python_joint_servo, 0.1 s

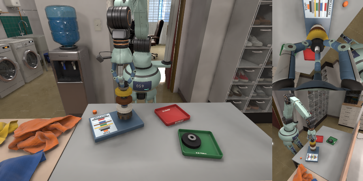R joints 13 18 95 3 59 170, 476 -111 227, 1 1 -100, -100 8 0, 37, tips 0 -27 147, 23 13 147, -23 14 146. Torso joints 262. Base. Camera 1043 -61 480, -89 1 -46, 1 100 0
arm.servo_j([0.234, 0.316, 1.652, 0.049, 1.024, 2.963])
arm.gripper.move(0.037)
arm.move_thumb(0.000, -0.027, 0.147)
arm.move_index(0.023, 0.013, 0.147)
arm.move_middle(-0.023, 0.014, 0.146)
torso.move(0.262)
base.move(0.000, 0.000, 0.000)

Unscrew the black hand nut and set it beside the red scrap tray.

arm.gripper.move(0.019)
arm.move_thumb(0.000, -0.022, 0.145)
arm.move_index(0.015, 0.009, 0.145)
arm.move_middle(-0.019, 0.011, 0.145)
